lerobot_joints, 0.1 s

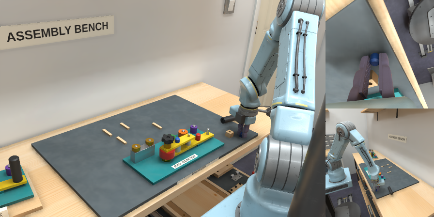R joints 59 38 14 121 -30 27 -108, 351 -323 28, 0 -1 -100, -96 27 -1, 15. Torso joints 497. Base. Camera -161 614 622, 64 -63 -44, -68 -73 5
{"j1.pos": 58.9, "j2.pos": 38.4, "j3.pos": 14.1, "j4.pos": 120.6, "j5.pos": -29.6, "j6.pos": 26.7, "j7.pos": -107.9, "grip.pos": 20, "t1.pos": 497.0, "forward.pos": 0.0, "left.pos": 0.0, "turn_left.pos": 0.0}

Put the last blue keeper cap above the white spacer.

{"j1.pos": 59.0, "j2.pos": 36.8, "j3.pos": 14.9, "j4.pos": 121.1, "j5.pos": -29.3, "j6.pos": 28.0, "j7.pos": -108.2, "grip.pos": 9, "t1.pos": 497.1, "forward.pos": 0.0, "left.pos": -0.1, "turn_left.pos": 0.0}
